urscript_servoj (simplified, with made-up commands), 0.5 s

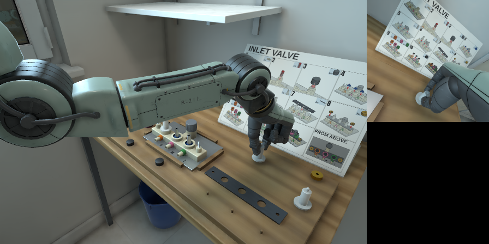R joints 75 21 73 9 -58 -15, 288 -607 70, 0 0 -100, 46 -89 0, 4, tips 19 39 149, 21 71 151, 8 53 84, -13 49 74. Torso joints 784. Base. Camera -176 -351 448, 85 -8 -52, -11 -99 -2
servoj([1.3126, 0.3682, 1.2740, 0.1560, -1.0139, -0.2536])
rq_move(246)
set_thumb([0.019, 0.039, 0.149])
set_index([0.021, 0.071, 0.151])
set_middle([0.008, 0.053, 0.084])
set_ring([-0.013, 0.049, 0.074])
set_torso([0.784])
set_base([0.000, 0.000, 0.0000])

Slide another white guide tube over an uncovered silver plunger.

servoj([1.2489, 0.2698, 1.5658, 0.0940, -1.2125, -0.1550])
rq_move(255)
set_thumb([0.020, 0.047, 0.147])
set_index([0.022, 0.064, 0.148])
set_middle([0.008, 0.053, 0.079])
set_ring([-0.013, 0.050, 0.069])
set_base([0.000, 0.000, -0.0002])
